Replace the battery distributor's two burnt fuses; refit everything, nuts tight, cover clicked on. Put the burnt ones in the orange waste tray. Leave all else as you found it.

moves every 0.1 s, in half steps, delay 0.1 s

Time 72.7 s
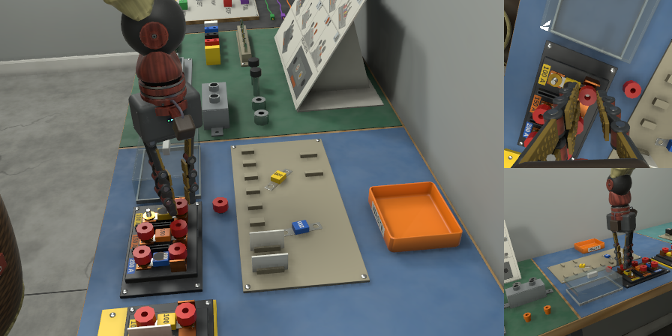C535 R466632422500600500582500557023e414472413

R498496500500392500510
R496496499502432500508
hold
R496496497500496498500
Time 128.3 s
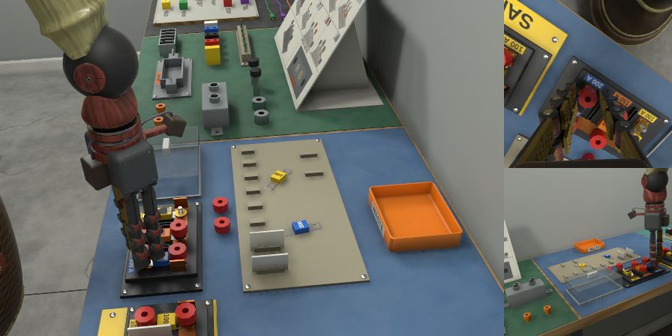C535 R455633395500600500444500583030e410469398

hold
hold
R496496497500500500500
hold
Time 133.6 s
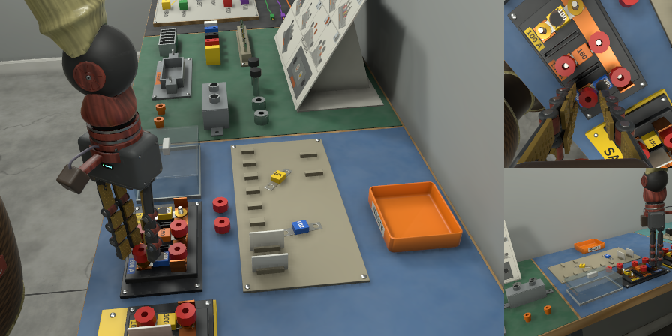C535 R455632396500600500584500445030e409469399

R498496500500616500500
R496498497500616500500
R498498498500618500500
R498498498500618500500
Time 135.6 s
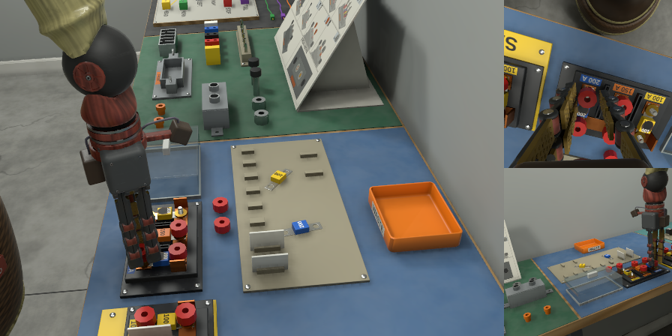C535 R455632396500600500460500592030e409469399

R498498498500500500488
hold
hold
hold
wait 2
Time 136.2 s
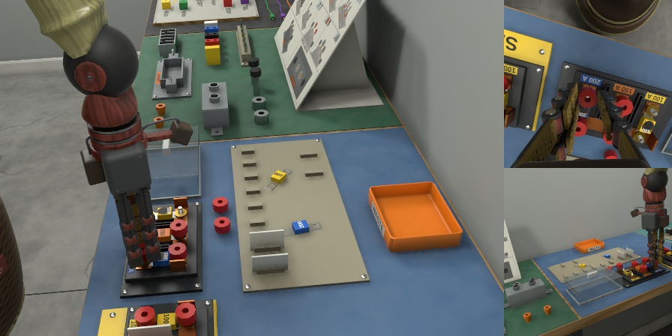C535 R455632396500600500460500592024e409469399

hold
hold
R496496499500474500500
R496496497500426500500
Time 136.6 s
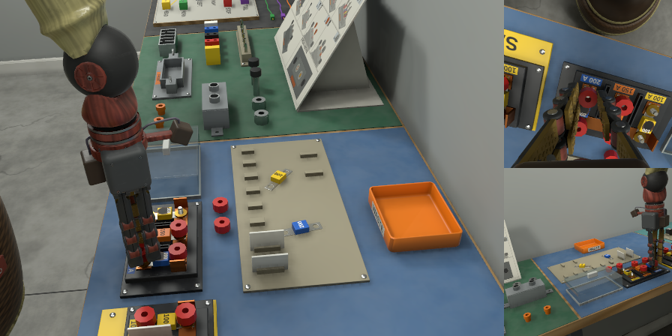C535 R455632396500600500458500591023e409469399

R496496497500394500500
R498496498500384500500
R498496498500382500500
R498496498500382500500
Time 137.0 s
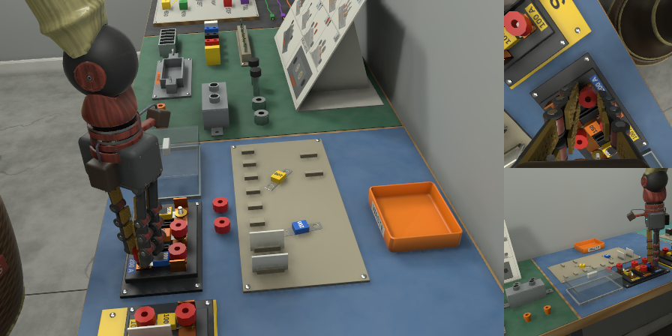C535 R455632396500600500406500535023e409469399

R498496498500384500500
R498496498500384500500
R498496498500382500500
R498496498500382500500
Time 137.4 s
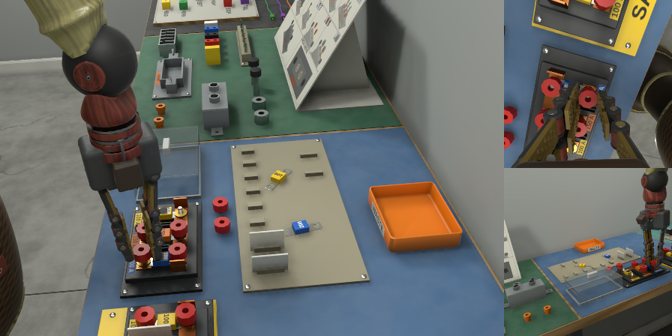C535 R455632396501600500413500451023e409469399

R498496498500382500500
R498496498500382500500
R498496498500384500500
R498496498500384500500
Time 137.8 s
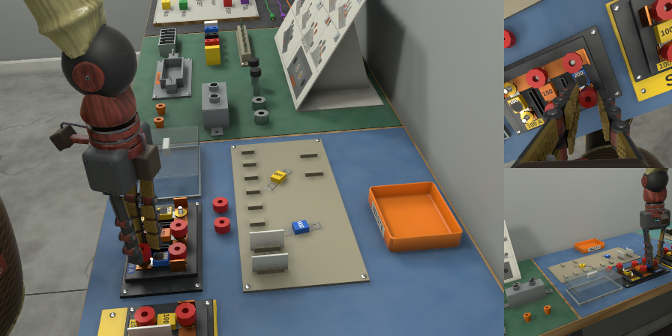C535 R455632396501600500483500401023e409469399

R498496498500382500500
R498496498500382500500
R498496498500382500500
R498496500500382500500
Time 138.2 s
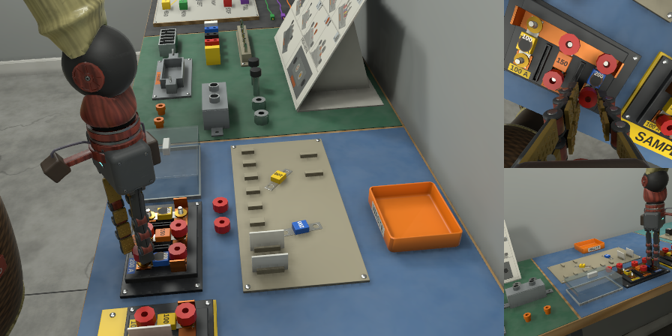C535 R455632395500600500566500425023e409469398

R498496500500384500500
R498496500500384500500
R498496500500382500500
R498496498500382500500
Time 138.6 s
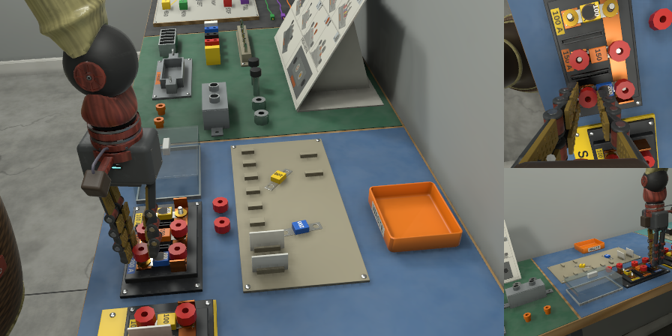C535 R455632396500600500600500503023e409469399

R498494498500384500500
R498494498500384500500
R496494499500408498500
R496496499500456498500
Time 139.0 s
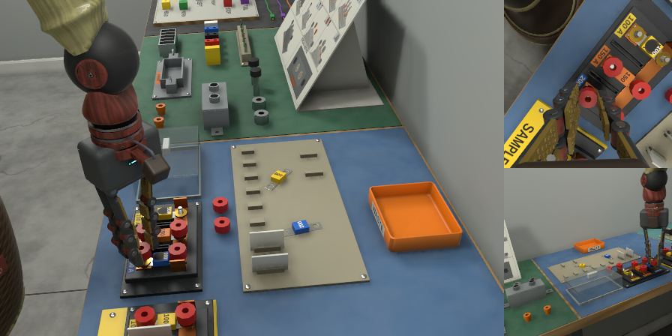C535 R456632395500600500563500578023e409469399

R498496498500490500500
R498498498
hold
R498486500
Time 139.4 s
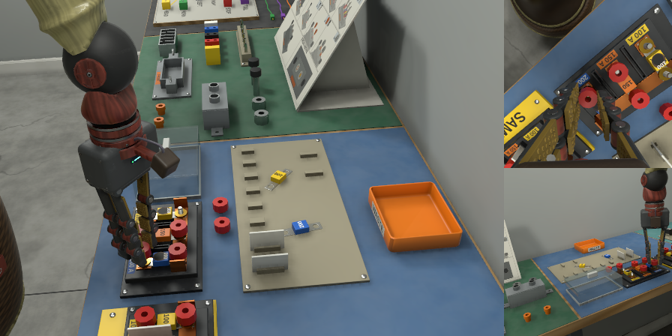C535 R455632396500600500555500584023e409468399

R498466500500504500500
R504454501500518500500
R512454502502538500500
R519466505502558500500
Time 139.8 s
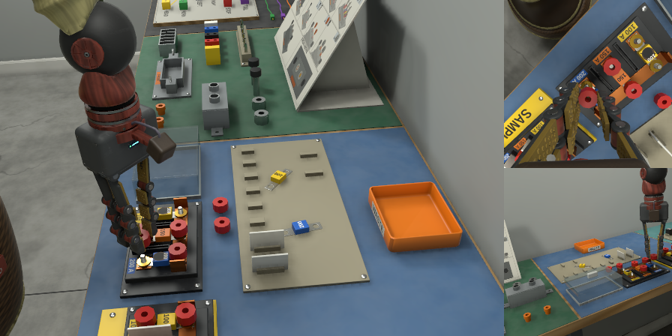C535 R456625396501600500563500578023e404465399

R527484506500574500500
R533498509500586500500
R535502511500594500500
R535500511500600500500
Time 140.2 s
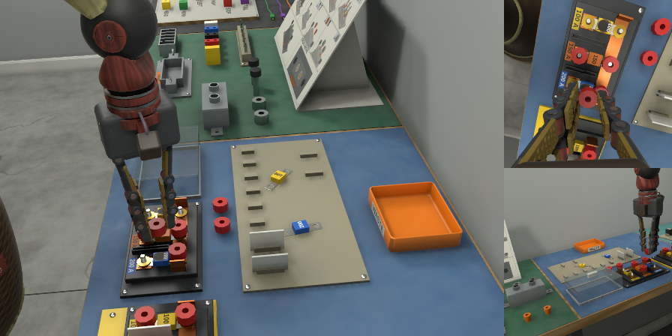C535 R463622398500600500595500531023e405465400

R535498511500602498500
R537498509500602498500
R535500509500602498500
R535500511502600500500
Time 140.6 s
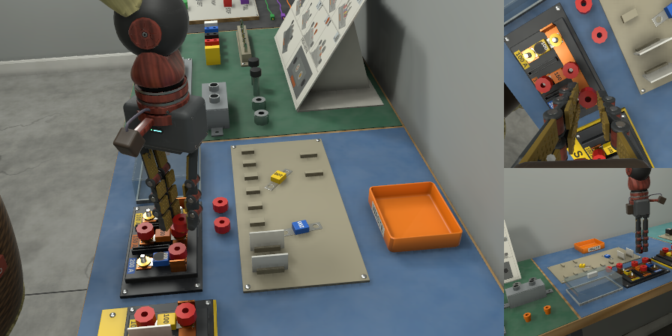C535 R472623400500600500590500456023e410467401

R537500511502600500500
R535500511500596500500
R531502509500588498500
R525518506500574498500
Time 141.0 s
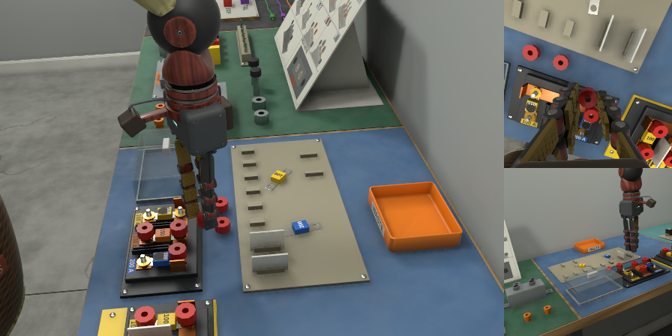C535 R480624403500600500538500407023e416470402

R518544505500556500500
R510558503500536500500
R504552501500516498500
R498534500500506498500
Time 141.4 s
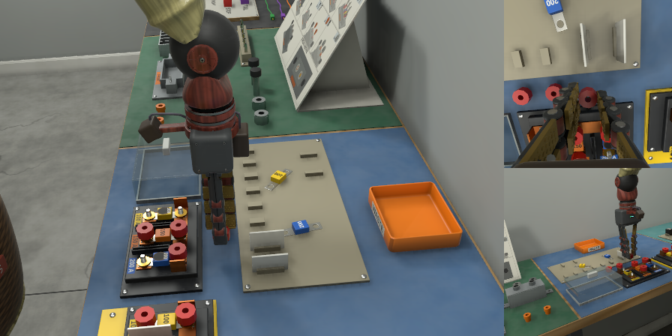C535 R484634404500600500502500400023e423477403

R496512499
hold
hold
hold
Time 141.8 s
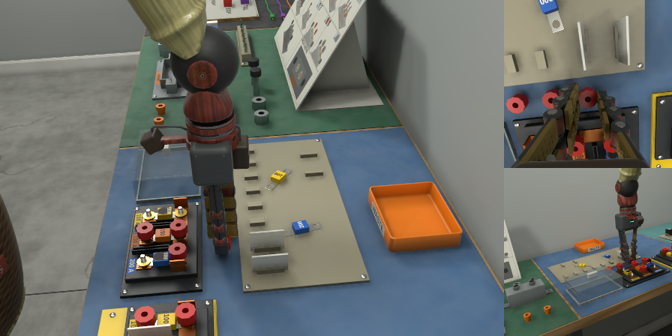C535 R484637404500600500500500400023e426480403

R498502498
R498508498
R498510498
R498506498500498500510
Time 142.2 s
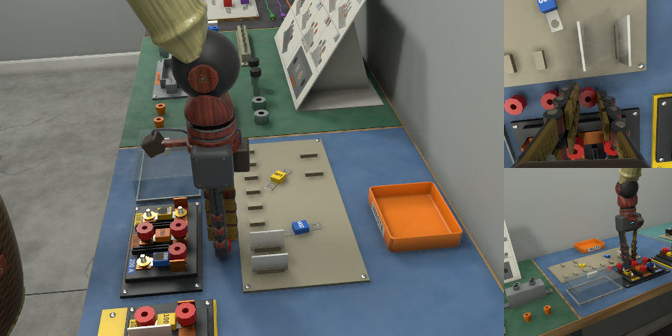C535 R484639404500600500500500400023e427480403

R496502497500498498507
R496498499500500498500
hold
hold
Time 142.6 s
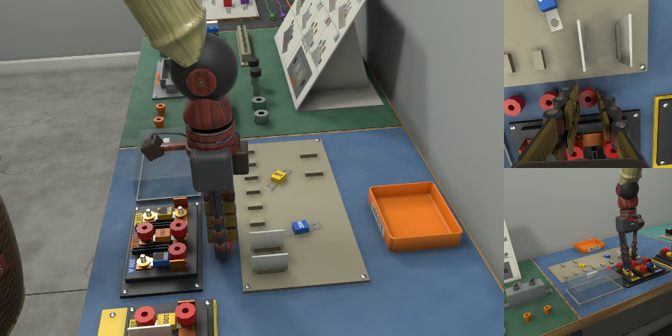C535 R483640404501600500501500400025e427481403

hold
hold
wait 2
R498478498500502500500
R496460497500508500500
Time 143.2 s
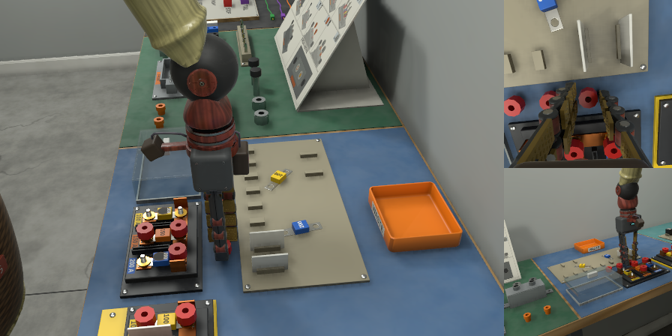C535 R483640404501600500501500400030e427481403

R493448495500526500500
R487452494500544500500
R485468492500562500500
R483486491500576502500
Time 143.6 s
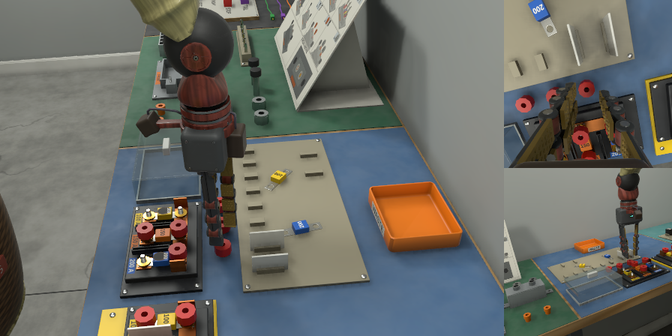C535 R482630404501600500482500402030e421475403

R479496489500588502500
R479494489500596500500
R477494489500600498500
R477494489500602500500
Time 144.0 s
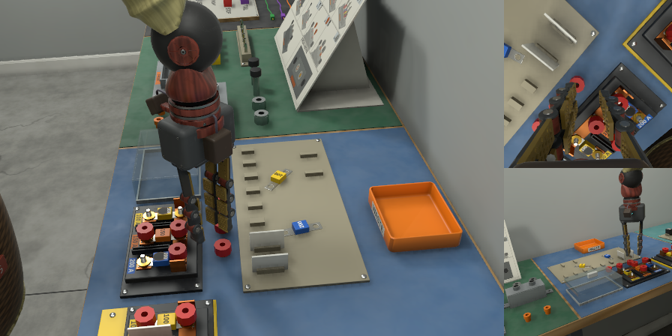C535 R479629402500600500427500432030e418473402

R475494488502602500500
R479494489500600500500
R479494489500600500500
R479494489500600500500
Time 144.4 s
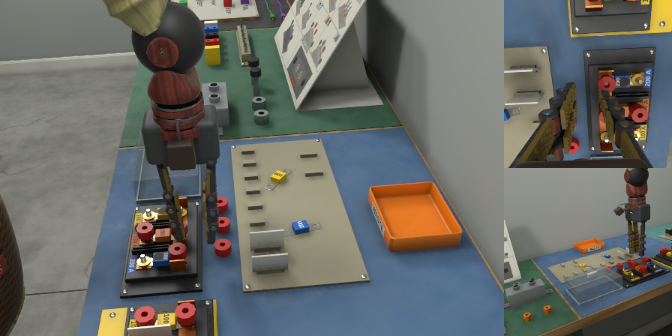C535 R474628400500600500400500502030e416471401

R479494489500600500500
R477496489500596500500
R479496489500582500500
R485496492500564500500
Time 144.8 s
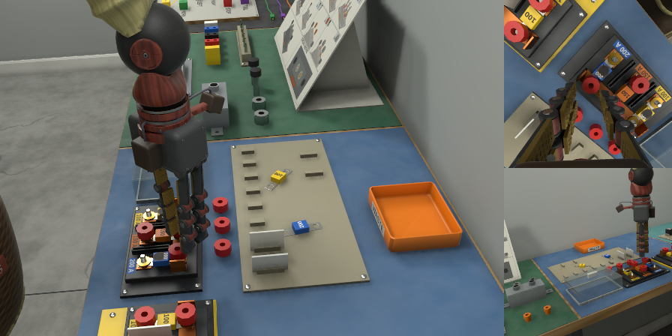C535 R470628398500600500428500569030e413470400

R491502495500544500500
R492508497500528500500
R494506497
R498500498500504500500
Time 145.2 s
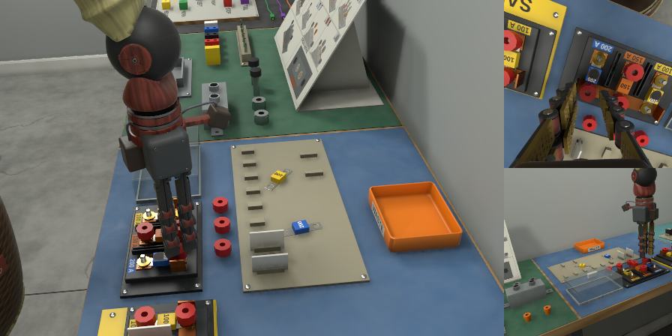C535 R468629397500600500457500590030e413470399

hold
hold
R496504499
R498510500
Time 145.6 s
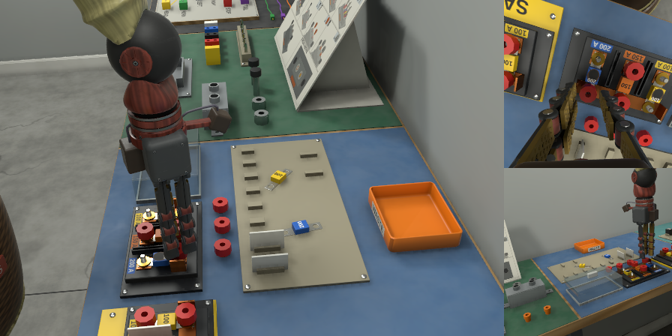C535 R468629397500600500459500591030e413470399

R498512500500498500500
R498510500
hold
R498498498
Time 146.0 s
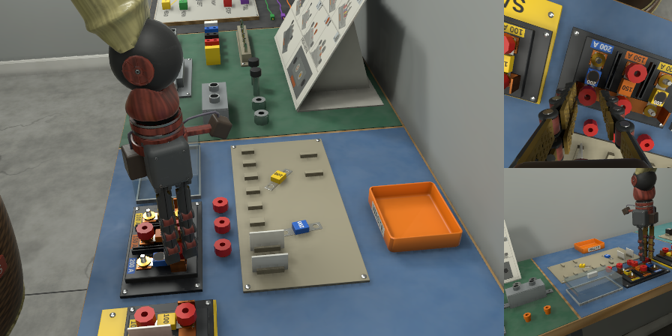C535 R468632397500600500458500591030e415472399

hold
hold
R498498498500500500486
hold
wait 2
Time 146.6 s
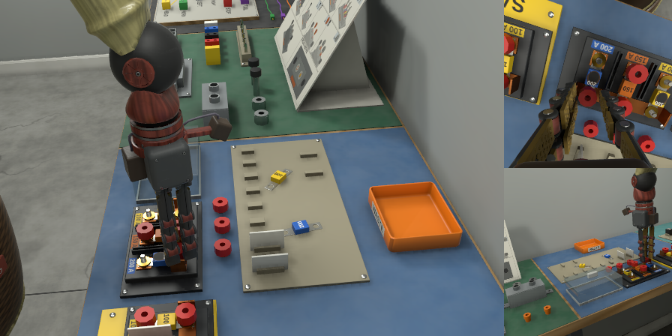C535 R468632397500600500458500591030e415472399

hold
hold
hold
R498496500
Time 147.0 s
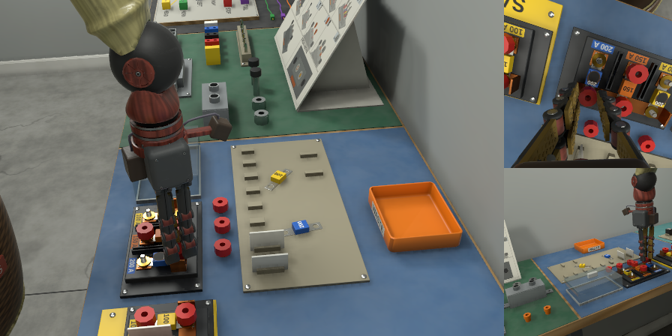C535 R468632397500600500458500591023e415472399

R498496500500492500504
R498496500500452500500
R498496500500406500500
R498496500500386500500
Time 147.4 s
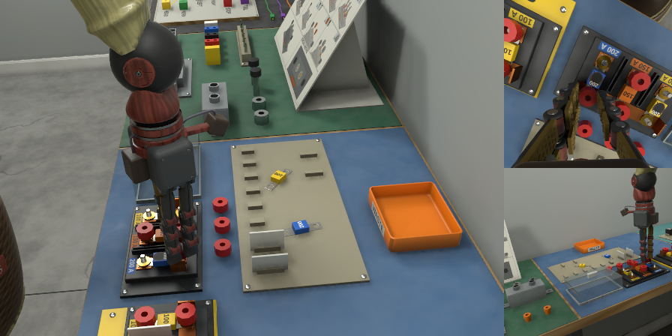C535 R468632397500600500437500578023e415472399

R498496500500384500500
R498496500502382500500
R498496500502382500500
R498496500500382500500
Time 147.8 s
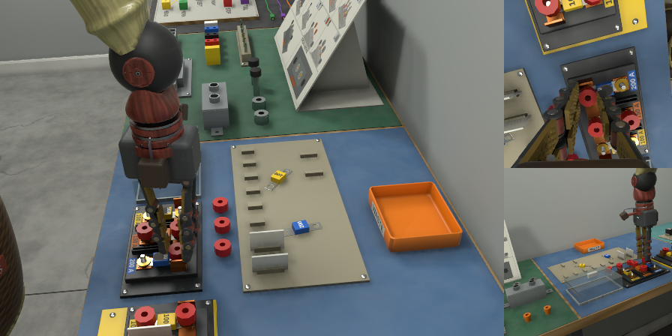C535 R468632397500600500400500501023e415472399

R498496500500382500500
R498496500500384500500
R498496500500384500500
R498496500500382502500
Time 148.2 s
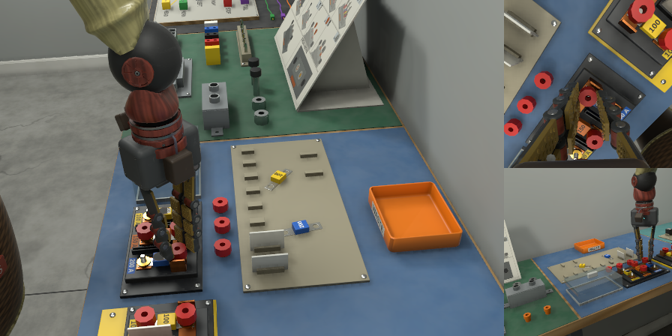C535 R468632397501600500435500424023e415472399

R498496500500382502500
R498496500500384500500
R498496500500384500500
R498496500500382500500
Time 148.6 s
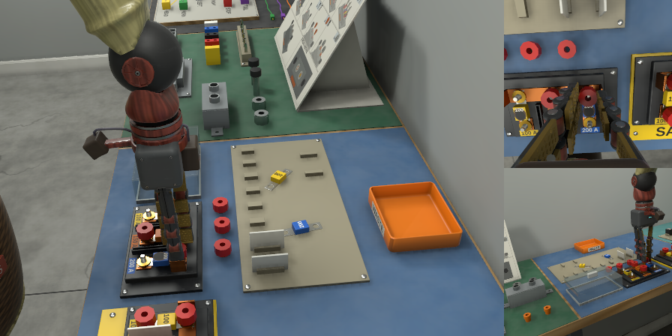C535 R468632397501600500518500402023e415472399

R498496500500382500500
R498496500500382500500
R498496500500384500500
R498496500500384500500
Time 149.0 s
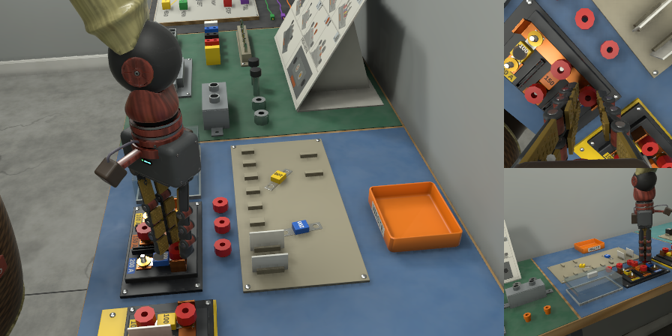C535 R468632397501600500588499452023e415472399

R498496500500382500500
R498496500500382500500
R498496500500384500500
R498496500500384500500
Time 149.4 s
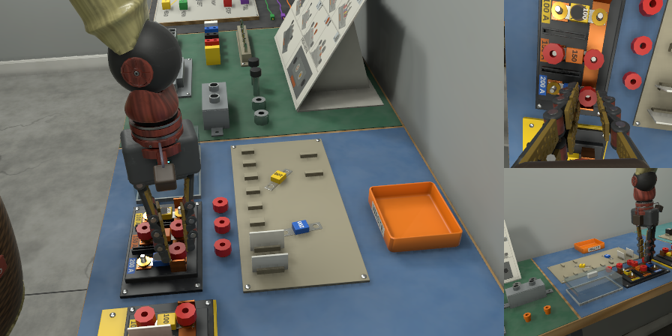C535 R468632397501600500593499537023e415472399

R498496500500390500510
R498496500500430500508
hold
hold
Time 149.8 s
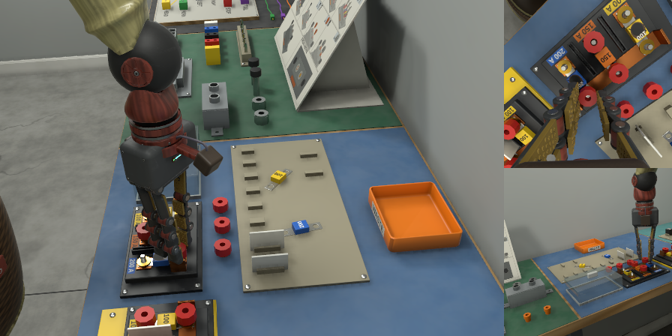C535 R468632397501600500553500585024e415472399

hold
R498498498500500500500
R498498498500508500500
R498496498500550500500
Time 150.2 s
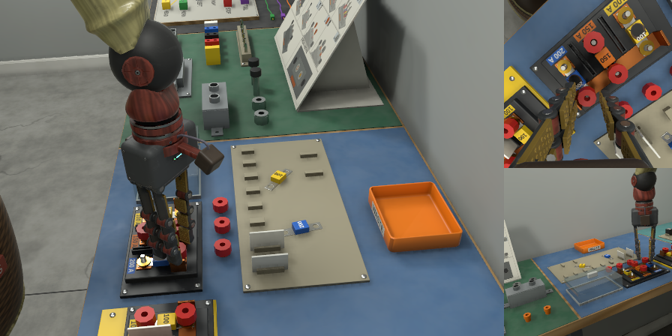C535 R468632397500600500553500585031e415472399

R498494498500592500500
R498496498500612500500
R496496497500618500500
R496496497500618500500
